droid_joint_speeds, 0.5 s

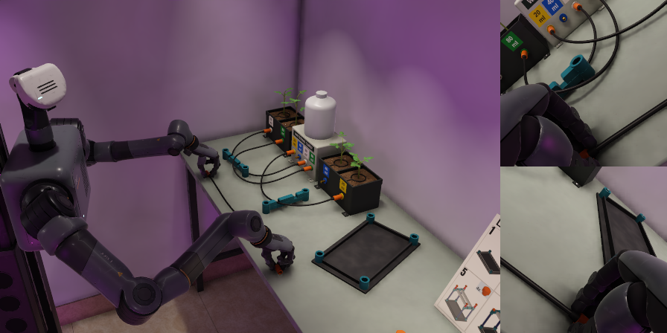R joints 39 40 -45 96 34 -65 37, 657 -133 16, 0 -1 -100, 97 25 0, 10, tips 17 32 123, 24 58 125, 6 59 124, -13 40 66. L joints -6 50 0 117 30 -70 34, 517 424 17, 0 1 -100, -97 -24 0, 10, tips 16 -30 124, 24 -55 125, 6 -58 124, -13 -40 66. Torso joints 589. Base. Camera 380 -1293 1060, 15 85 -51, 98 -18 -1

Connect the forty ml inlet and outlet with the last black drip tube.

[0.02, 0.02, 0.03, 0.06, 0.03, -0.06, 0.01, 1.00, 0.003, 0.027, -0.010, -0.002, -0.015, -0.005, 0.000, -0.013, -0.005, 0.000, -0.001, -0.011, 0.01, 0.02, 0.03, 0.05, 0.03, -0.05, 0.01, 1.00, 0.005, -0.031, -0.014, -0.002, 0.017, -0.007, 0.000, 0.015, -0.009, 0.000, 0.000, -0.008, 0.000, 0.000, 0.000, 0.000]
